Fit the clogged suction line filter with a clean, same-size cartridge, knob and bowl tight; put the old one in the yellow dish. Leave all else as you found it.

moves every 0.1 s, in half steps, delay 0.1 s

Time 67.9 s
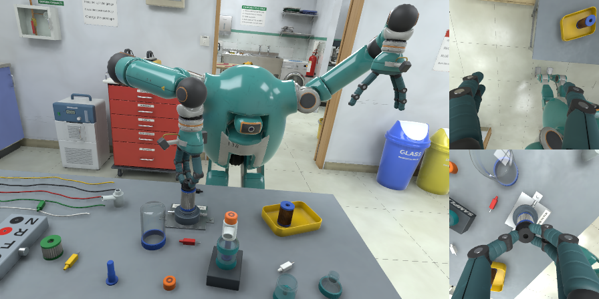C524 R484594412500600500441500581015t500484644i512515646m488517645e427533460 L619543462500600500400500495126t500575645i512426647m488426647e644504529

R498504500500548500500e499490504
R496504499500596500500
R496504499498614500500
R496504499498616500500e499490504
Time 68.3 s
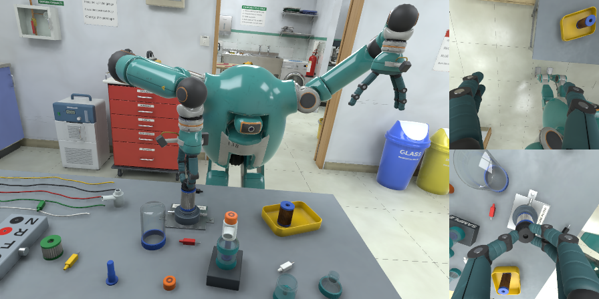C524 R484594411500600500482500598015t500484644i512515645m488517645e427532460 L619543462500600500400500495126t500575645i512426647m488426647e644503529

R496504499500618500500
R496504501500618500500
R496504501498618500500e502488502
R498504502498618500500
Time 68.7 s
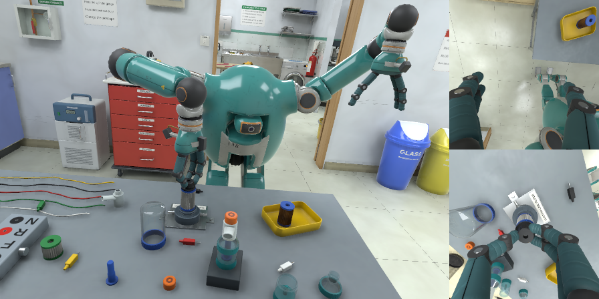C524 R484594412500600500563500578015t500484644i512515645m488517645e428529461 L619543462500600500400500495126t500575645i512426647m488426647e644503529

R498504502500618500500e506486501
R498504502500618500500
R498504502500618500500
R500504502500618500500e506488501
